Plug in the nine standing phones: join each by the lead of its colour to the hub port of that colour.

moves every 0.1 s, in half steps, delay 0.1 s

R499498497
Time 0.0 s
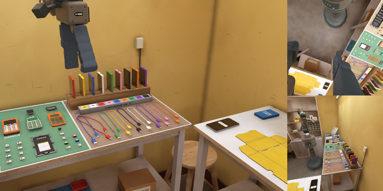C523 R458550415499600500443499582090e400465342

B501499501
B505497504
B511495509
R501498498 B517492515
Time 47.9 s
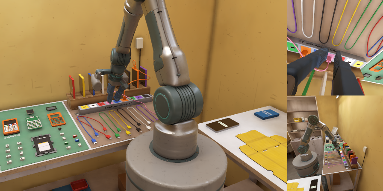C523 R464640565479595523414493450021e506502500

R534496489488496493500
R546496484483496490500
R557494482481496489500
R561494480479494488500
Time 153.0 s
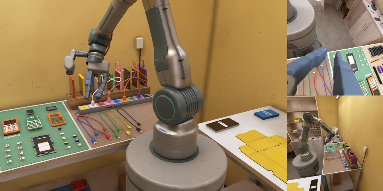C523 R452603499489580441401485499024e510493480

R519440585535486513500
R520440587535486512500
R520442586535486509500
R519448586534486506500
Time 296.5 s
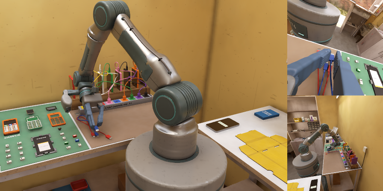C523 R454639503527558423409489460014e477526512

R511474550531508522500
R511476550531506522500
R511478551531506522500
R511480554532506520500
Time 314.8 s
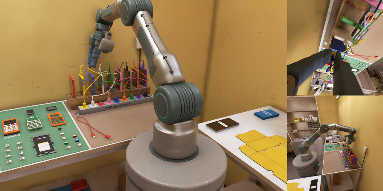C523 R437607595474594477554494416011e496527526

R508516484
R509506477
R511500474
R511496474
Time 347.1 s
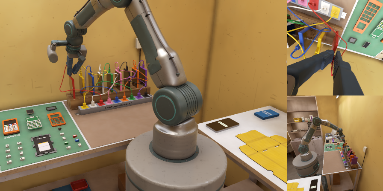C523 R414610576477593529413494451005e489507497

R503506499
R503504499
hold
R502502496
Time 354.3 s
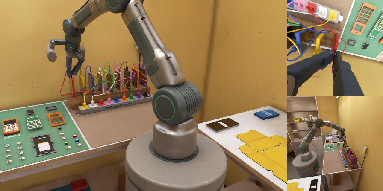C523 R413612577482597518411491455005e486512502

hold
hold
hold
R502498496
R503490495
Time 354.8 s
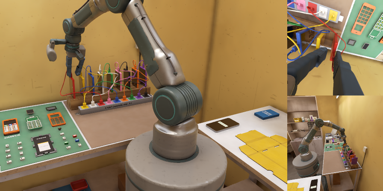C523 R413612577482597518411491455024e486512502

R505478489
R507466486
R508458484
R506464487
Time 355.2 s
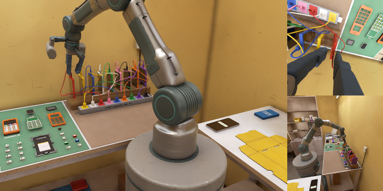C523 R414606575482597518411491455024e488509499

R506480492
hold
hold
hold
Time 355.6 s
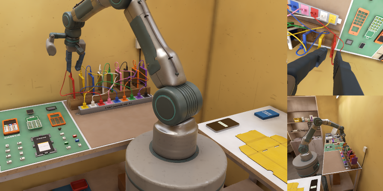C523 R414604574482597518411491455024e489509498

hold
hold
hold
R501498498
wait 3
R504484497
R506470496
R510452494502494501500
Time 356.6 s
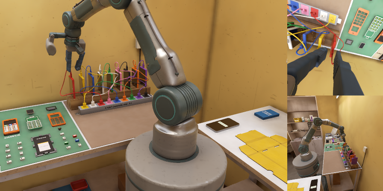C523 R414602574482597518411491455024e489508498

R517444493504488500500
R525444495508480497500
R534454495509472496500
R537460496512466495500
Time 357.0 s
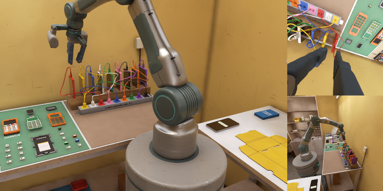C523 R419592573480596520418495444024e494503494

R541464496513464494500
R544468496513462493500
R547474496512462492500
R551482495512462492500
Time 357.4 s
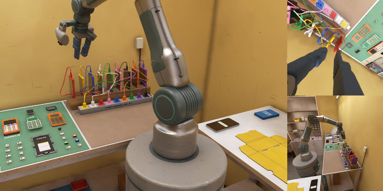C523 R427586573479595523435504424024e501499489

R555490494512464490500
R557496494511464488500
R557496494511464487500
R558496496510464488500
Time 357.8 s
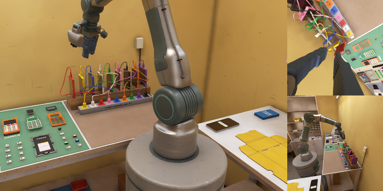C523 R438585572479594526458515411024e508495484

R559498495510462487500
R559498495511462488500
R558498494511464487500
R558496494510466486500
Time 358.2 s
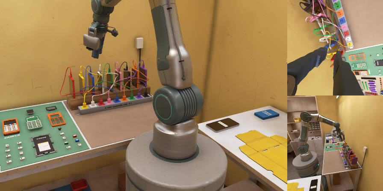C523 R449585572480594527484524404024e514493480

R558496494511464487500
R558496496512464488500
R558496494510466486500
R559498494510466485500
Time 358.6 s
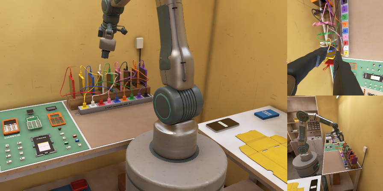C523 R460585571481594530511532406024e519491475

R558498495511466486500
R554498496511468486500
R549496496510470486500
R538498495508478490500
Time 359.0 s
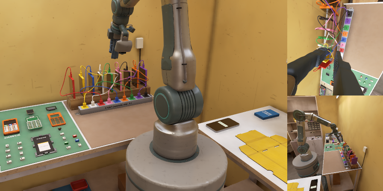C523 R471585571482593533535537414024e523490471

R526498496505486493500
R514498498
hold
hold
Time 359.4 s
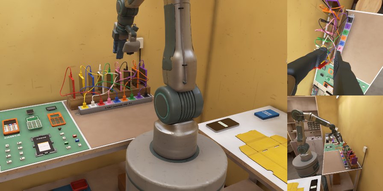C523 R475585570483593534541538417024e524489470

hold
hold
hold
hold
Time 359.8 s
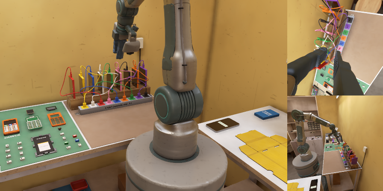C523 R474585570483593534541538417024e524489470

hold
hold
hold
hold
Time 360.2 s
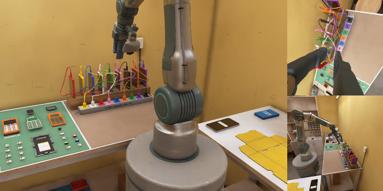C523 R474585570483593534541538417024e524489470

done
